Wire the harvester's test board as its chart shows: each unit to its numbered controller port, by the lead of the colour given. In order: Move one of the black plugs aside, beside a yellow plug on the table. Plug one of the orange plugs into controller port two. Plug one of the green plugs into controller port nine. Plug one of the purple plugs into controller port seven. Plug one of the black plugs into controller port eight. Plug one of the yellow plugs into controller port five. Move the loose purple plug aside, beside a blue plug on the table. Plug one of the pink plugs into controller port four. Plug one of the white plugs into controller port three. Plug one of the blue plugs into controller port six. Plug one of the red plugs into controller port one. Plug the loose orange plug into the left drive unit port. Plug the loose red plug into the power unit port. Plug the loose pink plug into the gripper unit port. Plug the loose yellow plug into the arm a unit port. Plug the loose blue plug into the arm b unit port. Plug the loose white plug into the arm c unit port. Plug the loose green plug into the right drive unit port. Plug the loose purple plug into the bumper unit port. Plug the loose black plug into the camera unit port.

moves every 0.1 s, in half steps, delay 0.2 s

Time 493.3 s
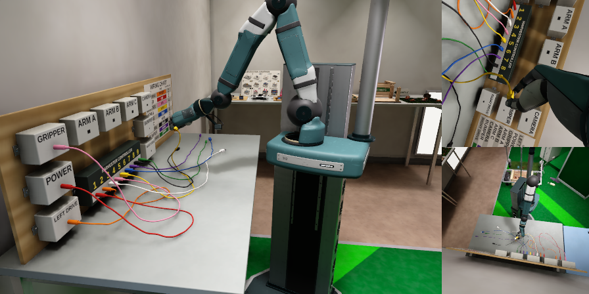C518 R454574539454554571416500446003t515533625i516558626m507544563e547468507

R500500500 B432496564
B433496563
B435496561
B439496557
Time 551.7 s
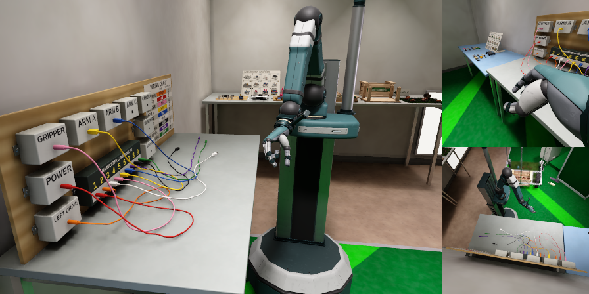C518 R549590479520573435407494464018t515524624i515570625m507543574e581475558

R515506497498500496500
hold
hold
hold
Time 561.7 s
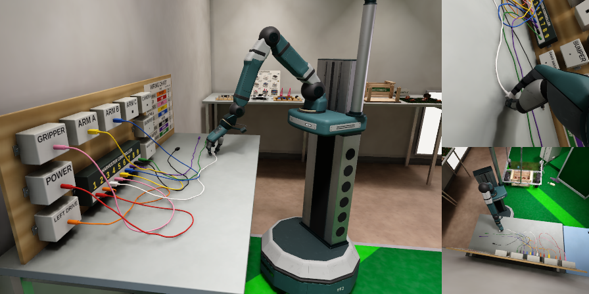C518 R487620596483596524419500442004t515533624i516559625m507545565e553489613

R500508500520474520500
R500508500519474521500
R500508500520476523500
R499508502519478524500
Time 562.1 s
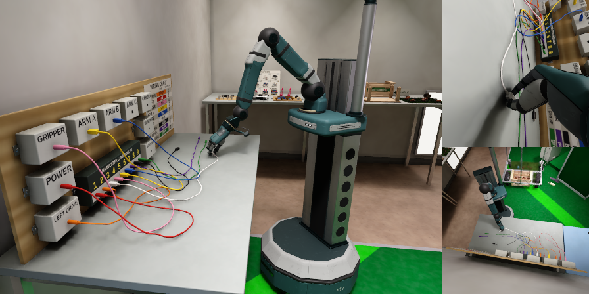C518 R486620596464588532432499426004t515532624i516559625m507545565e552490611

R499508502520478525500
R499508502519480527500
R497508503518482529500
R496508502516484530500
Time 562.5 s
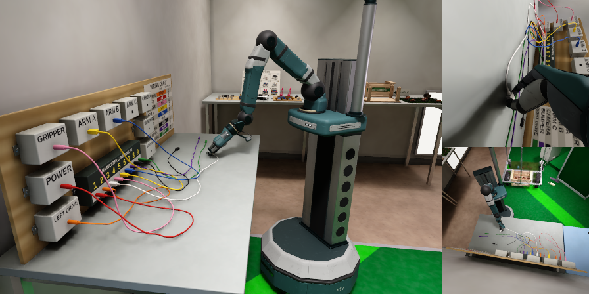C518 R485621596444575536446500416004t515533624i516559625m507545565e550494610

R496508502516486530500
R497506503510492519500t502507498
R500502503
hold
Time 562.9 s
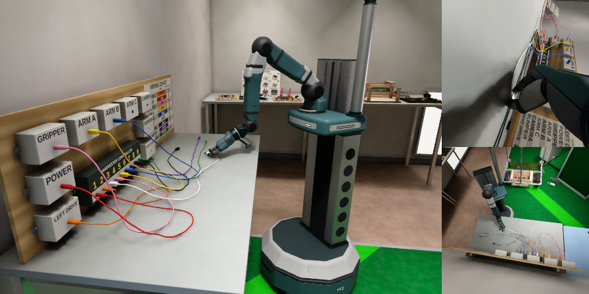C518 R484621596425556536457500410004t515533624i516559625m507545565e544501608

hold
Rt501504500i500496499
Rt501503500m500500502
Rt502505499i501494498
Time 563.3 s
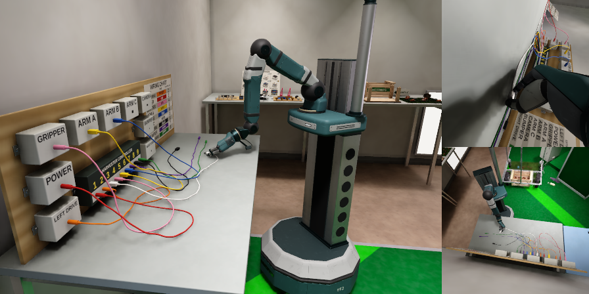C518 R484621597423553536457500410004t516533624i516560625m507545565e544502608

Rt502507498i501492498m500500501
Rm500500499
Rt502508497i501491497m500500498
R498496499t502506499i501493498
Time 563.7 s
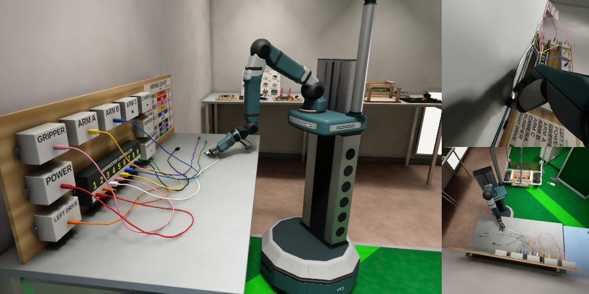C518 R484621597424553536457500410004t516533624i516560626m507544566e544502608

R498488499
R498468499i501494498
R500446497t500507498
R492432482500496500500
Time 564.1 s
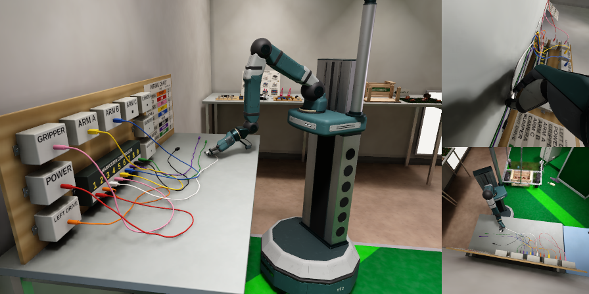C518 R484620597424553536457500410004t517533625i516560626m507545564e544501608

R477428459502492501500
R464430437502490501500
R459438425500488500500
R457442418499488502500
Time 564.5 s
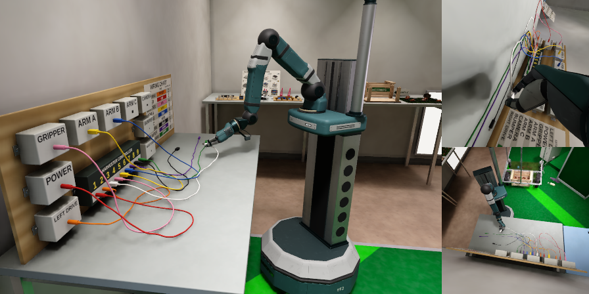C518 R482607592422553534460500408004t517533624i516560625m507544564e553490609

R457444415499488502500
R457442412500488500500
R458442414500488500500i501493498
R459444416500490500500t500508497i501492497
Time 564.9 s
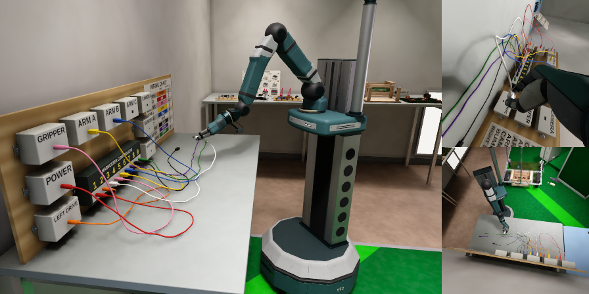C518 R472594576419552527468500405004t516533624i516560625m507544564e560485606

R459446416500490500500t501510497i502490497m500500499
R463450423499492502500t501511496i502489496
R470458437499494502500t501513496i502488496
R483472456500496500500t501511497i501489497m500501499
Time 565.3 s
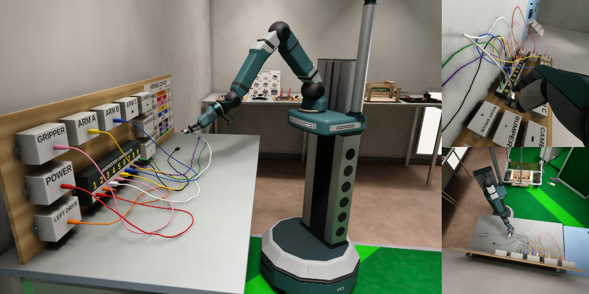C518 R462582558418553521476500403004t516533624i516559625m507545564e562485602

R494488479500498500500t501507498i501494498
R500498494t501506499
Ri501494498m500499501
hold
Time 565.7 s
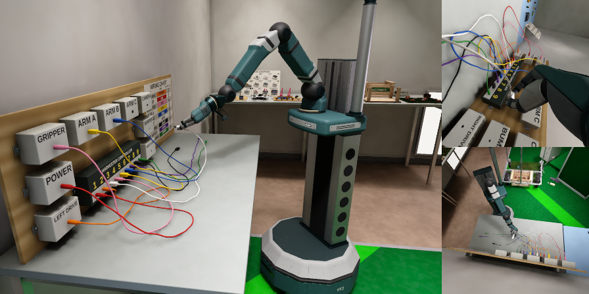C518 R458575548417553518479500402004t516533624i516560625m507545563e562485600

hold
R504500495500498500500 B500500499
R505500494 B500500495
R505500491 B500500491
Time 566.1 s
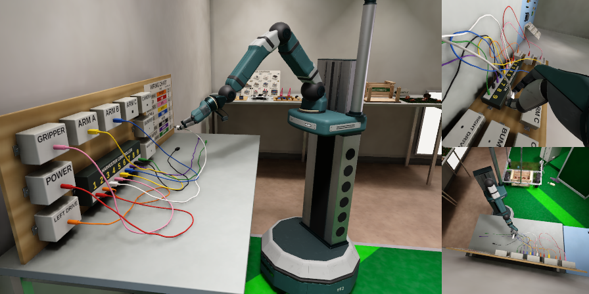C518 R458576548417552518479500402004t516533625i516560625m507544564e562486600

R508500488500498500500 B501500486
R512500484500496500500 B501500483
R514500478500496500500 B501500481
R518500470500494500500 B501500480
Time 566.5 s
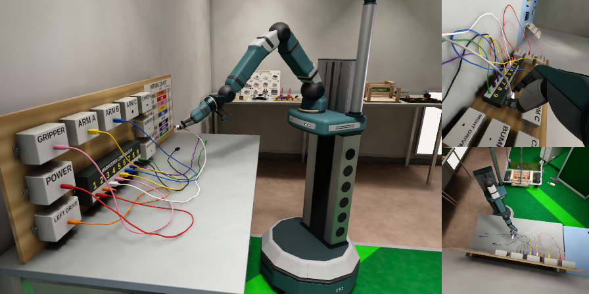C518 R457576550417552519478500402004t516533625i516560625m507544564e562485601

R520500465500494500500 B501500479
R520500462500492500500 B501500480
R521500460500492500500 B501500482
R521500460498492499500 B501500485
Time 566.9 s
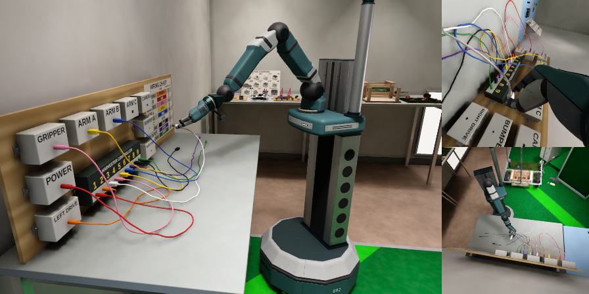C518 R455576554417552520476500403004t516533625i516560625m507544564e561485602

R520500465498494499500 B501500488
R518498468500494500500 B500500492
R515500473500494500500
R512500476
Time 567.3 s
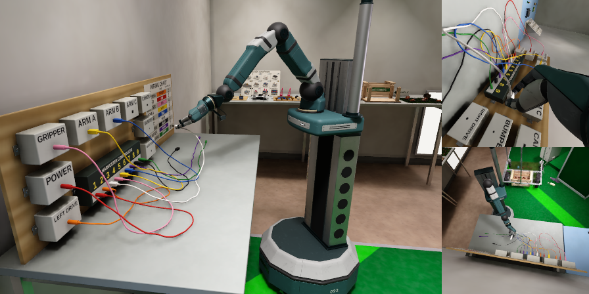C518 R455576554417553520477500403004t516533625i516560625m507544564e560485603

R510500482500496500500
R505500488
hold
hold
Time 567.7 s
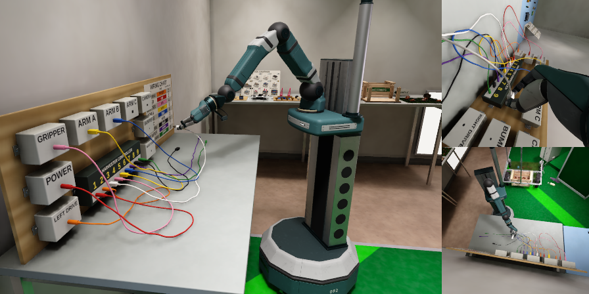C518 R457576550417553517479500402004t516533625i516560625m507544564e561485601

hold
R485486490498500499500t501508497i501493498
R470468477498500496500t501509497
R456454465500500494500m499501499
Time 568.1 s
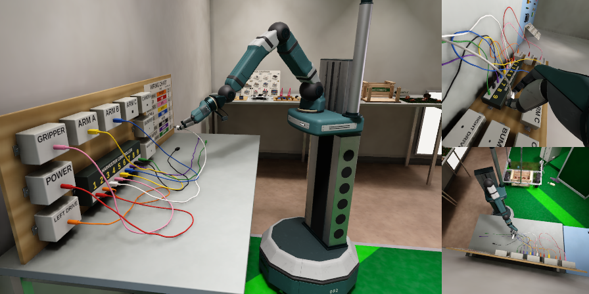C518 R457576549417553517480500402004t516533625i516560625m507544564e561485601

R444446457498500493500t501508498
R440440453498502493500t501509498i501491498
R437440453498502493500t501511497i502489497
R429452463498502496500t501513496i502488496
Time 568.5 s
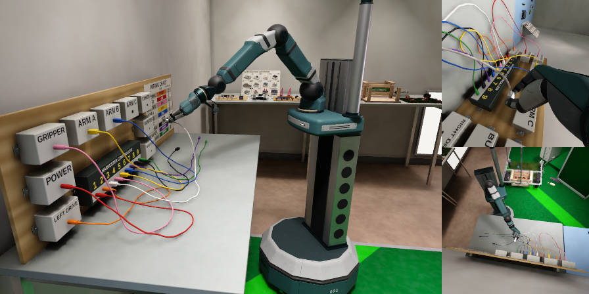C518 R447565541419556517479500402004t516533624i516560625m506545563e559488600

R422472477500504497500t501514495i502486495
R427488490500504500500t501516494i502484494
R442496497499504502500t502518493i503483493
R467498498
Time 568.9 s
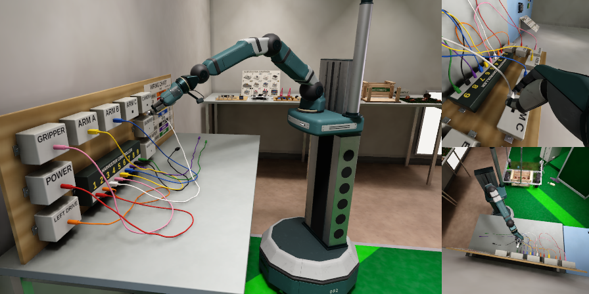C518 R431557534422560519477501403003t516534624i516559625m506545563e552497596

Rt502517494
Rt501514495i502485495
Rt501509497i501491497
Rt501507498i501493498
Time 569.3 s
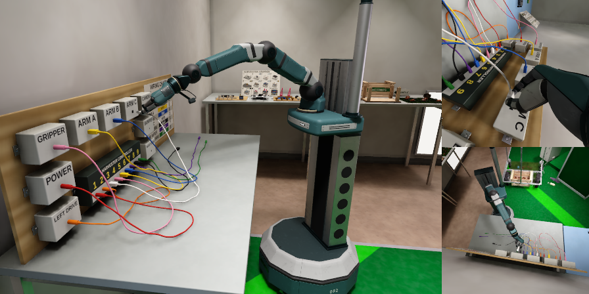C518 R425557534422559520475500403003t517534624i516559625m506545563e547504594

hold
hold
hold
hold
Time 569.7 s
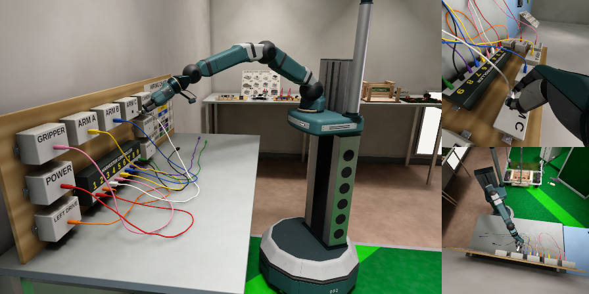C518 R425557534422559520476500403004t517533624i516560625m506545563e547504594

hold
R488498505500502500500
R475498507500502497500
R476500506500502497500
R485500503500502500500
R490498502
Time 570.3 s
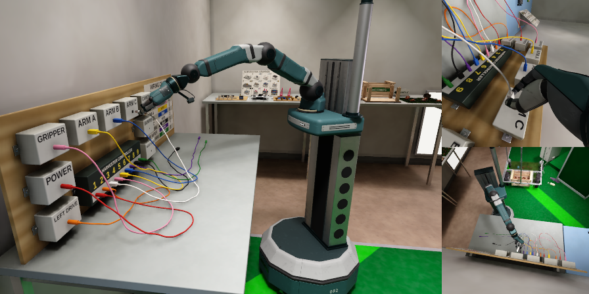C518 R423556535422560521474500403004t517533624i516560625m506545563e545507594

hold
R496502499
R495502496t500510497i501490497
R495504496t500511497i502488496
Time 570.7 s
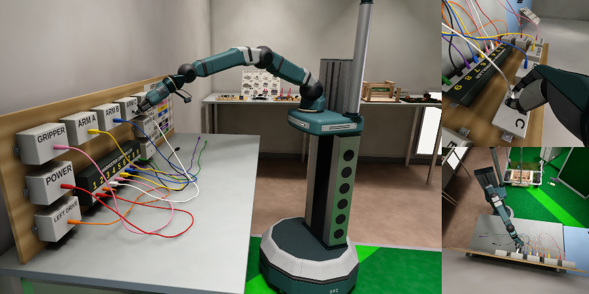C518 R420557535423560521474500403004t517534624i516560625m506545563e543510594

Rt500513496i502487495
R496500502t500515495i503485494
Rt500516495i503483494
R497500503t500517494
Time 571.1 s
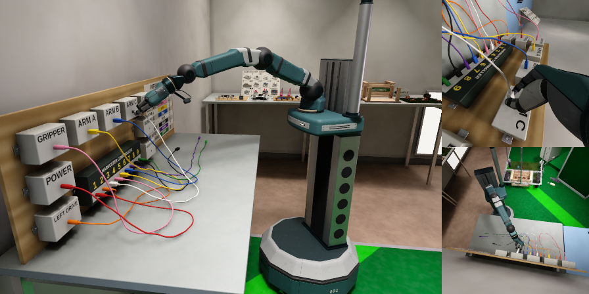C518 R420557534423560521474500403003t518534624i516560625m506545563e543511593

R497500503t499517494i502482493
hold
hold
R496500502
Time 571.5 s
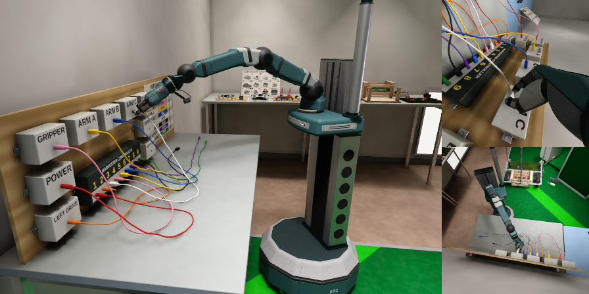C518 R420557535423560521474500403003t518535624i517560626m506545563e543511594

hold
hold
hold
R499502502
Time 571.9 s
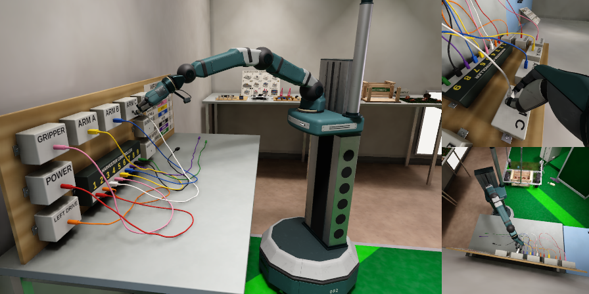C518 R420557535423560521474500403003t518535624i516560625m506545563e543511594

R502502501
R500502500
R500502500
R498504499
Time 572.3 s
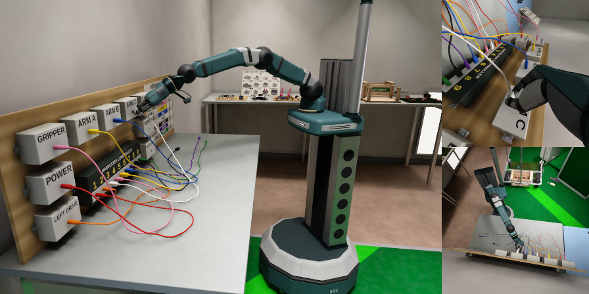C518 R420557535423560521474500403003t517535624i516560625m506545563e543510594

Rt499513496i503484495
R497500500t499511496i503486495
R496498502t499513496i503484494
Rt499515495i502482493
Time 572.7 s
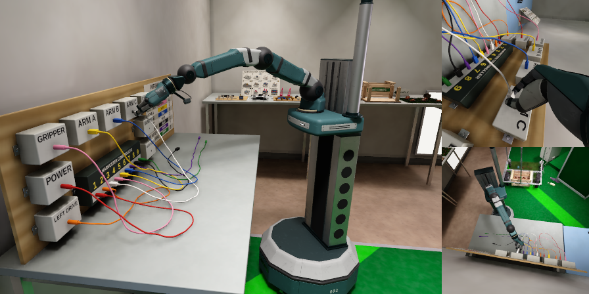C518 R420557535423560521474500403003t517535624i516560626m506545563e543511594

R496500502t499517494i502482493
R496500502
hold
R496500502
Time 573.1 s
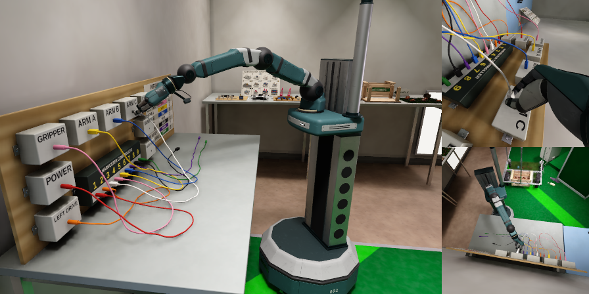C518 R420557535423560521474500403003t517534624i516559625m506545563e543511593

hold
hold
R496498502498504493500
R496496502496506486500
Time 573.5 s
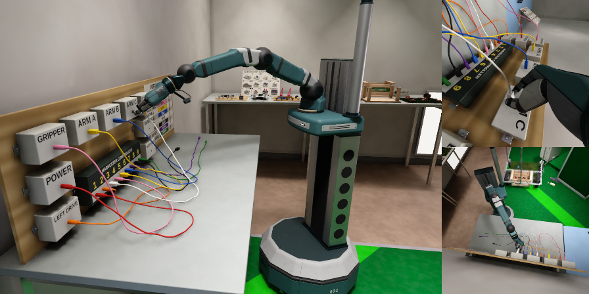C518 R420557535423560521474500403003t517534624i516559625m506545563e543511593

R496496502495508485500
R493496502495508485500
R495498503496506489500
R495500503
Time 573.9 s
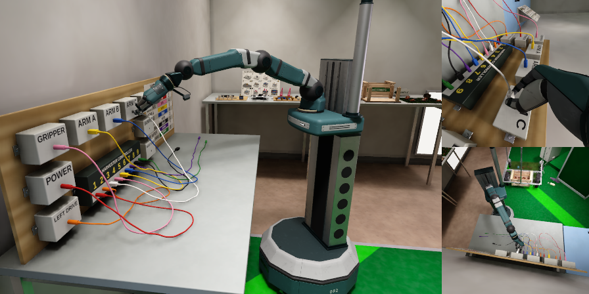C518 R420556535429567522470500405003t517534624i516559625m506545563e541514593

R493498505
hold
hold
hold
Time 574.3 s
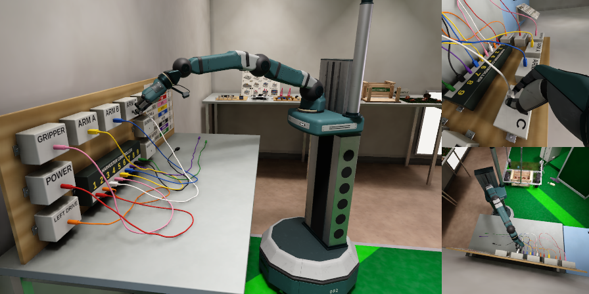C518 R420556535432570523468500405003t517534624i516559625m506545563e540518592

R496504505500498506500t499514496i502484494
R498506506501496511500t499513496i502485494
R499504507501496514500t499512496i502486495
R498504506501496511500t499511496
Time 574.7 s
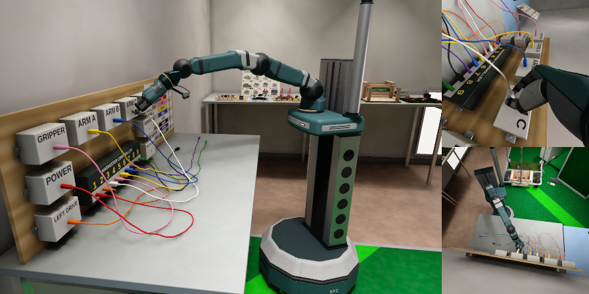C518 R420556534430568522469499405003t517534624i516559625m506545563e540517592

R496504507t499511497i502487496
R496500507
R496498510t499510497
R495500512499502502500
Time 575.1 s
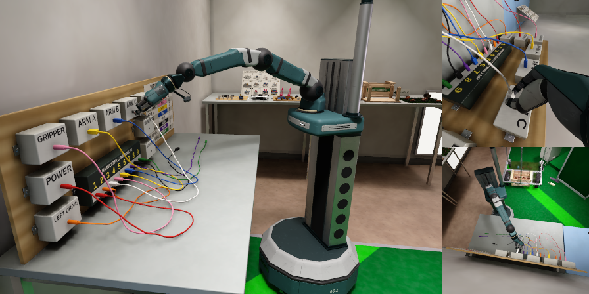C518 R420557535426563521471498404003t517534624i516560625m506545563e542512594

hold
R495500503500500500500
hold
Ri502488496
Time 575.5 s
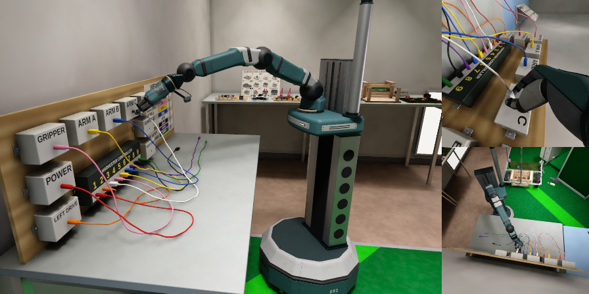C518 R420557536426563521470497405003t516534624i516559625m506545563e543510594

hold
hold
hold
R499500502
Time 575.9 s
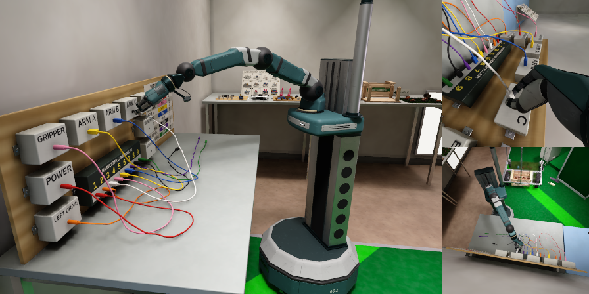C518 R420557536426563522470498405003t516534624i516559625m506545563e543511594

hold
hold
hold
hold
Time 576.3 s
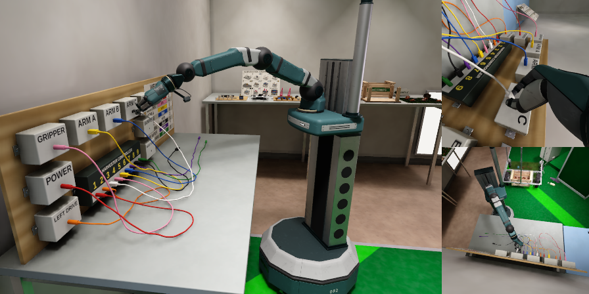C518 R420557537426563522470498405002t515534624i516557625m506545563e543511594

Rt501509497i501492497
Rt501510497i501491497
hold
hold
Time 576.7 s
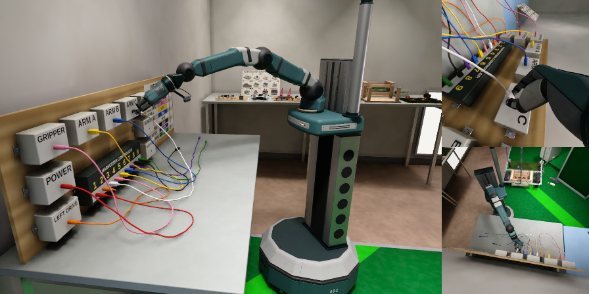C518 R420557536426563522470498405002t515534624i516557625m506545563e543511594

Rt501509497i501492497
Rt501510497i501491497
Rt501509497i501492497
Rt501505499i501496499
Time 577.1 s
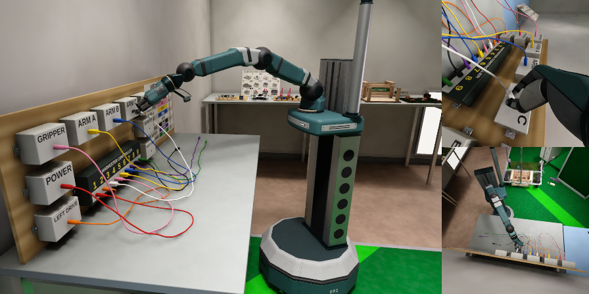C518 R420557536426563522470498405002t516534624i516557625m506545563e543511594

Rt501506499
Rt500504499i500497499m500500501
Rm500499502
hold
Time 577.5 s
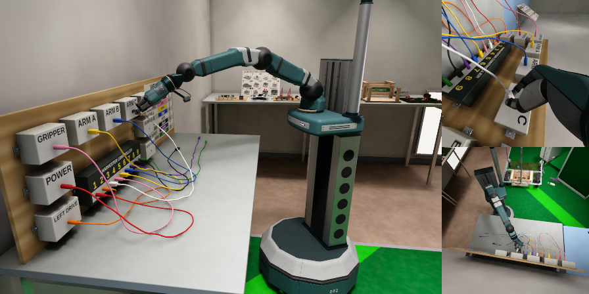C518 R420557536426563522470498405002t516534624i516558625m506545563e542511594

Rm500499502
hold
hold
R514500496
